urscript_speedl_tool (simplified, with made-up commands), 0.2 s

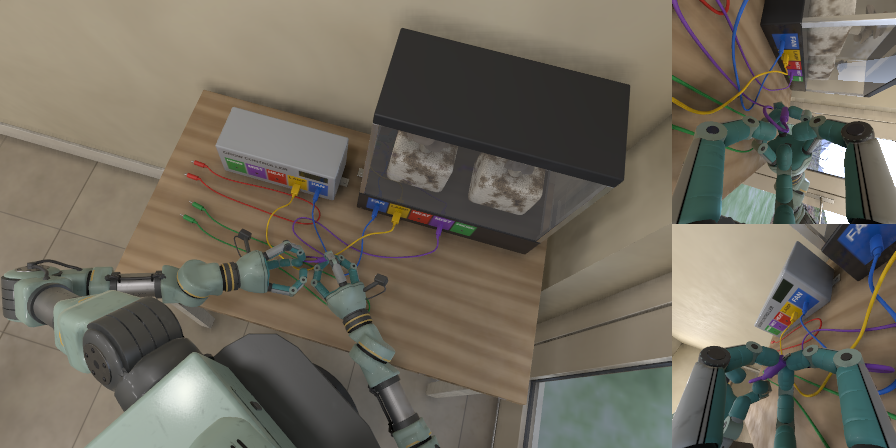R 15 1013 325, -40 9 91, 3 100 -8, 8, tips 0 -15 132, 8 7 131, -8 7 131. L -35 996 301, 93 26 26, 7 -82 56, 20, tips 0 18 133, 15 -9 133, -16 -9 133. Base. Camera 1101, 3 93 37, 100 -4 0

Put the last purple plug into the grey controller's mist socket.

right: speedl(in_tool([0.001, 0.001, 0.002, 0.00, 0.00, 0.00]), a=5)
right: rq_move(255)
right: set_thumb([0.000, 0.000, 0.000])
right: set_index([0.000, 0.000, 0.000])
right: set_middle([0.000, 0.000, 0.000])
left: speedl(in_tool([0.003, 0.001, 0.071, 0.17, 0.03, 0.00]), a=5)
left: rq_move(219)
left: set_thumb([0.000, 0.000, 0.000])
left: set_index([0.000, 0.000, 0.000])
left: set_middle([0.000, 0.000, 0.000])
set_base([0.000, 0.000, 0.00])
